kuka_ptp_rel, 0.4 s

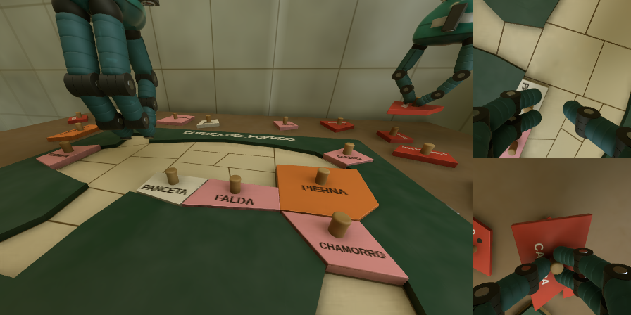R joints 108 83 -85 90 -77 84 -8, 533 -368 91, 0 -1 -100, -79 -61 0, 2, tips 0 -10 145, 12 9 147, -12 9 147. L joints 103 61 -67 127 97 -91 -83, 375 110 85, 1 0 -100, 99 12 1, 20, tips 0 19 146, 12 -18 146, -12 -18 146. Torso joints 425. Base. Head 0 28. Camera 193 0 132, 88 0 -47, 0 -100 0

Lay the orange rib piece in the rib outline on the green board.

R: PTP_REL {A1 1.67, A2 -2.52, A3 1.33, A4 12.92, A5 -0.89, A6 -0.69, A7 -21.69}
R: GRIP(0.3)
L: PTP_REL {A1 -3.65, A2 11.41, A3 1.00, A4 -8.81, A5 0.73, A6 0.07, A7 -0.53}
L: GRIP(20.1)
